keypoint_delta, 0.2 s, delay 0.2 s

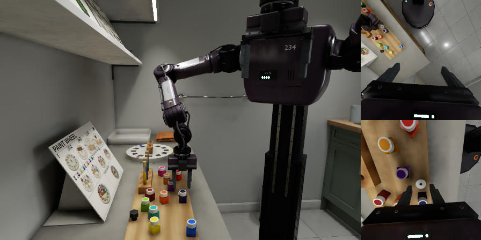R 9 416 822, 0 100 -1, 100 0 5, 46. L 199 -16 493, 0 100 0, 78 0 -63, 110. Base. Camera 470, 0 18 98, 100 -1 0

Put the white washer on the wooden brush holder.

R500531500499499500499499500 L500500500 B500500500
